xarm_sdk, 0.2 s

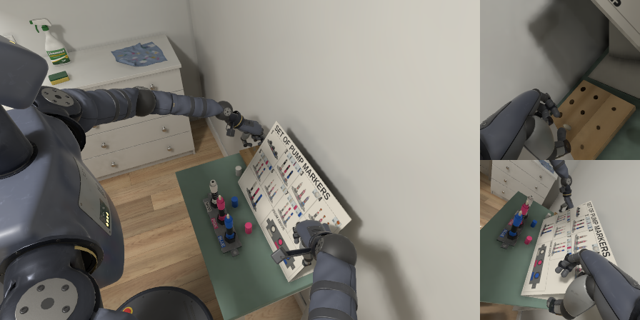R 519 -157 203, 0 0 -100, 34 94 0, 45, tips 15 16 124, 23 77 125, 6 77 125, -10 40 66, -22 40 60. L 655 386 37, 8 -3 -100, -94 34 -9, 11, tips 17 -29 106, 18 -65 108, 6 -44 74, -10 -40 66, -21 -39 60. Camera 243 -423 929, 26 63 -73, 91 -41 -3
right.set_servo_cartesian([518.9, -156.6, 202.8, 180.0, 0.3, 160.1])
right.set_gripper_position(403)
right.move_thumb(14.9, 16.3, 124.2)
right.move_index(23.5, 76.7, 125.4)
right.move_middle(6.4, 76.8, 125.4)
right.move_ring(-9.6, 40.4, 65.5)
right.move_little(-21.6, 39.5, 59.5)
left.set_servo_cartesian([655.5, 386.5, 37.1, -174.9, 0.0, -110.0])
left.set_gripper_position(94)
left.move_thumb(17.4, -28.8, 106.0)
left.move_index(17.6, -65.0, 107.7)
left.move_middle(5.8, -43.8, 74.3)
left.move_ring(-9.8, -39.9, 65.7)
left.move_little(-21.5, -38.9, 59.6)

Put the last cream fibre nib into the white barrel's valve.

right.set_servo_cartesian([519.1, -156.9, 202.6, 180.0, 0.2, 160.1])
right.move_thumb(15.0, 16.4, 124.3)
right.move_index(23.9, 76.5, 125.3)
right.move_middle(6.4, 76.7, 125.3)
right.move_ring(-9.6, 40.4, 65.2)
right.move_little(-21.2, 39.5, 58.9)
left.set_servo_cartesian([655.0, 386.8, 22.1, -174.9, 0.1, -110.0])
left.set_gripper_position(95)
left.move_thumb(17.4, -28.3, 106.3)
left.move_index(17.6, -64.8, 107.3)
left.move_middle(5.7, -43.9, 74.5)
left.move_ring(-9.8, -39.9, 65.8)
left.move_little(-20.9, -38.8, 58.8)
